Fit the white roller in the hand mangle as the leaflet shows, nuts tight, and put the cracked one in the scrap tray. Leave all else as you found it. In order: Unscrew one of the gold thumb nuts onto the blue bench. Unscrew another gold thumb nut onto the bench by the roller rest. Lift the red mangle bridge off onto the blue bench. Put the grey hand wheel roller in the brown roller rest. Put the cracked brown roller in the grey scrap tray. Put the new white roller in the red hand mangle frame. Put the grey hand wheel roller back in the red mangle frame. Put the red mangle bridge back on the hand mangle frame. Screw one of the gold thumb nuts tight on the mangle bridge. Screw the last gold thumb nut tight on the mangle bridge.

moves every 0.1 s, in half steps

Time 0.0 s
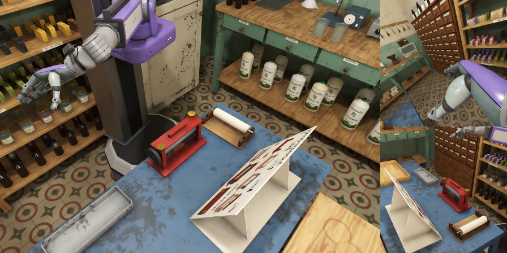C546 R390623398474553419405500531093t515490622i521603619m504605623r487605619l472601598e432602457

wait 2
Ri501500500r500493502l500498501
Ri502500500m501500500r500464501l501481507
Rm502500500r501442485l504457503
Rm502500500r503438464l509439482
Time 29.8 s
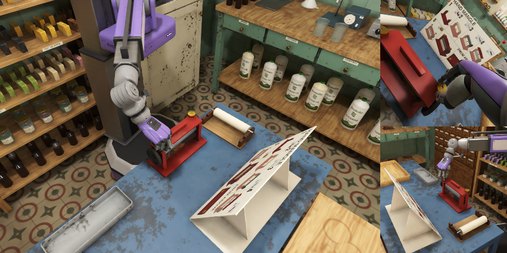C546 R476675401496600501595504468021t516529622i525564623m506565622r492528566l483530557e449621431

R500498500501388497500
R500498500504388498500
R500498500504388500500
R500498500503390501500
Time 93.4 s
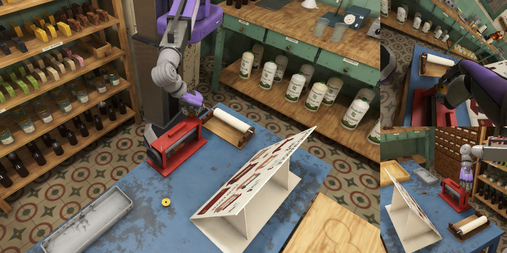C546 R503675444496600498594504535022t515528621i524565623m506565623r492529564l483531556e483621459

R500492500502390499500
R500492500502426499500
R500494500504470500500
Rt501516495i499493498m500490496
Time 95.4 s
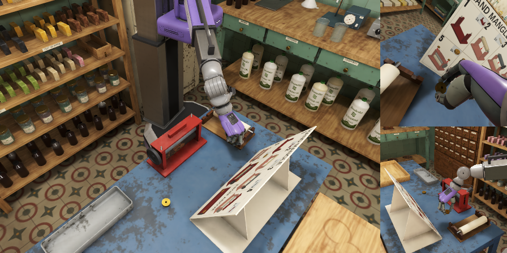C546 R544692421498600505563505422022t515528622i524565623m506564623r492529564l483531556e520634462

R510582498496534500500
R503568501496516502500
R502550504
R501534502
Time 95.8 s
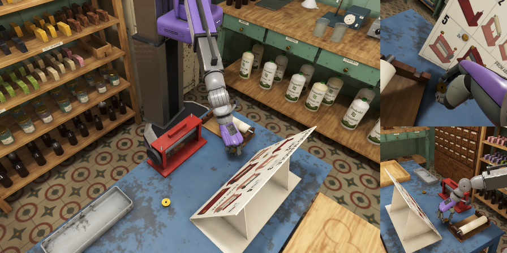C546 R545706421498600503554504416022t515528622i524565623m506564623r492529564l483531556e524646465

R499518503t501516494i498493498m500490496r499500498
R498506501t501512496i499495499m500492497
hold
Rl500500501
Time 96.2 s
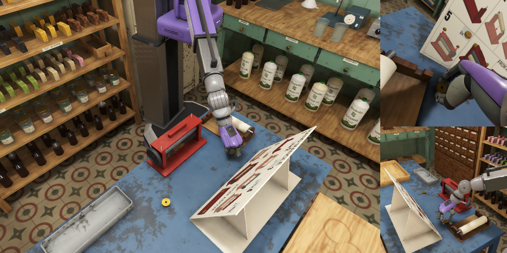C546 R545708421498600503554504416022t516527622i524565623m507564623r492529564l483531556e524649465

R501498502
hold
Rt500511497i499496499m499493498r500500499
Rt500505499i499498500m500497499
Rt500499500i500501500m501500500r501500500l501500500
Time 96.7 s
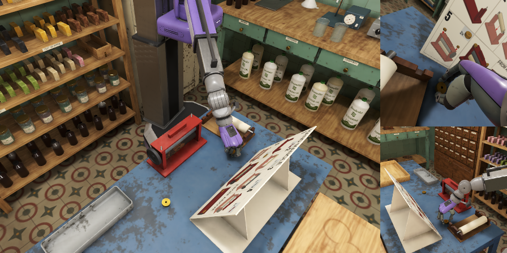C546 R545707421498600503554504416023t516527622i524566623m506565623r492529564l483531556e524649465

Rm500501500r499500500l501500500
Rt500499500i500501500r499500500l500500499
Ri500501500m500501500r499500500l499500500
Rt500498500i500502500m500502500l500500501
Rt500494500i500506500m500507500r500500503l500500503
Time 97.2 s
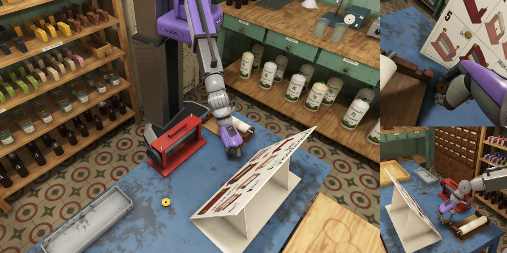C546 R545707421498600503554504416028t516524622i524568623m507567623r492529565l482531556e524649465

R500498500t500493500i500507500m500508500r500501505l500500504
R500484500t500496500r500501506l500500506
R500464500t500499500i500503500l500501507
R489440501499492498500r500502508l500501507
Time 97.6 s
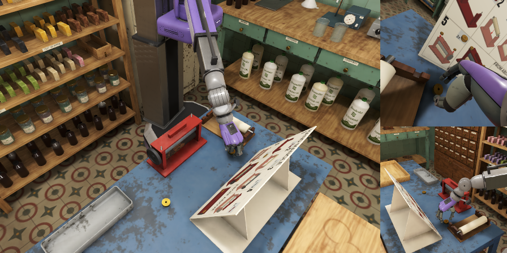C546 R545702421498600503554504416040t515519622i524574623m507574623r492530571l482531563e524646465

R471420500499484498500r500501503l500501504
R441412501500484500500r500501503l500501503
R415418502500490500500r500500503l500501505
R401420504499494498500
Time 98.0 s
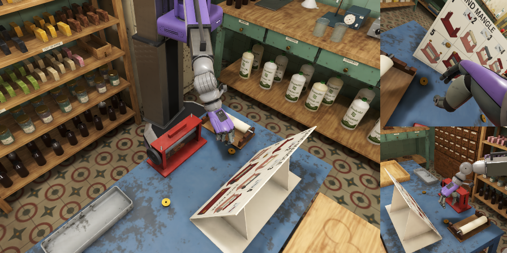C546 R531685421498600502562502422040t515520622i524574623m507575623r492531577l482532568e512631464

R396422504499496498500
R396420504500496500500
R398422503500494500500
R398422503499494498500
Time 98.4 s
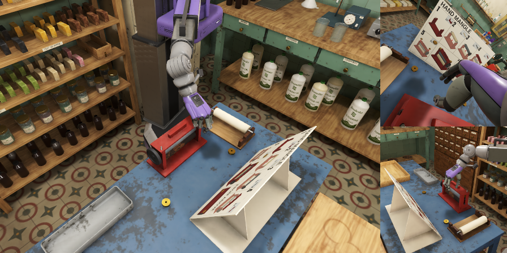C546 R509668422500600501565501424040t515520622i524574623m507575623r492531578l482532570e493618465

R398422503499494498500
R404448503500492500500
R419484502500490500500
R450524501500488500500
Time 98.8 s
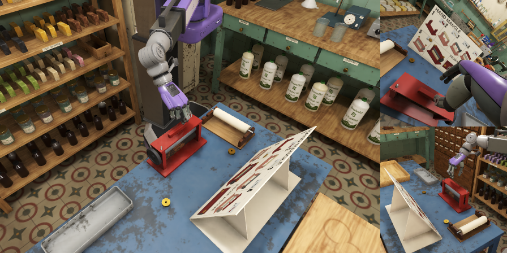C546 R490660422501600500570499429040t515520622i524574623m507575623r492531578l482532570e475609464

R481556502500490500500
R498564501501494502500
R501554502
R501538502
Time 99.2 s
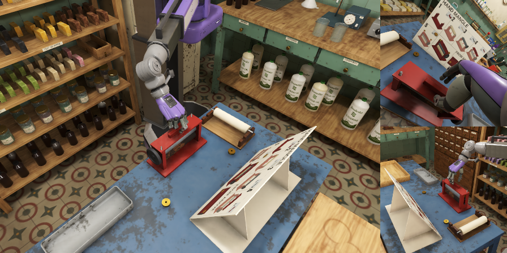C546 R489672422500600501573500432040t515520622i524574623m507575623r492531578l482532570e472619463

R501526502
R503514501
R503506501
R500502500
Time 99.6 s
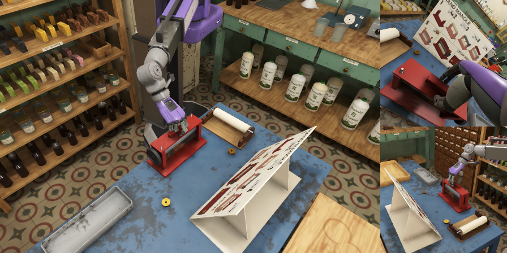C546 R489675422500600500573500432040t515520622i524574623m507575623r492531578l482532570e472622463

hold
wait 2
Rt500503500i500498500m500496500
Rt500505500i500496500m500494500
Rm500494500
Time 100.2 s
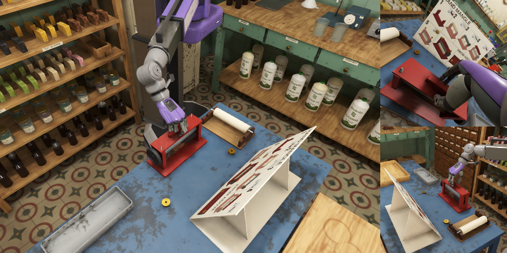C546 R489676422500600500573500432035t516522622i524573623m507571623r492531578l482532570e472623463

R501498502t499504500i500496500m500494500
Rt499504500i500496500m500494500
Ri500496500m500494500
Rt500504500i500496500m500494500
